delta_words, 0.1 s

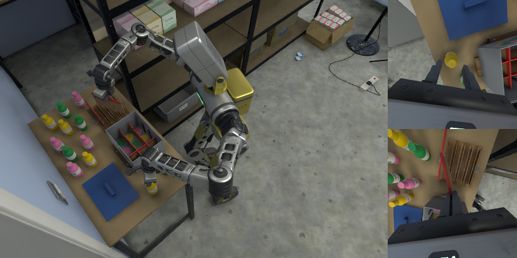R -456 1071 845, -19 98 8, 39 0 92, 3. L -223 1136 446, -20 98 -4, -20 0 98, 48. Base. Camera 1295, -1 85 53, 100 2 0

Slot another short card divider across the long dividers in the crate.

R right 16 up 11 near 20 ccw 9 close 3 B500500500
